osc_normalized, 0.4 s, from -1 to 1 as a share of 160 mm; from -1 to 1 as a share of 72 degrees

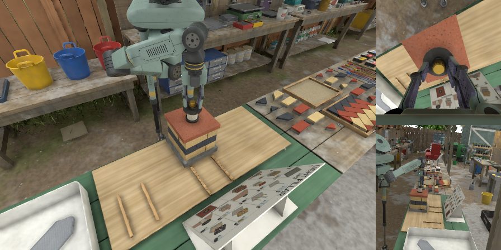R 625 73 291, 0 -1 -100, 1 100 -1, 44. Base. Camera 1176 -17 715, -70 9 -70, 12 99 1

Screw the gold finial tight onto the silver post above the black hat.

[0.000, 0.000, 0.000, 0.000, 0.000, 0.000, 1.00, 0.000, 0.000, 0.000]
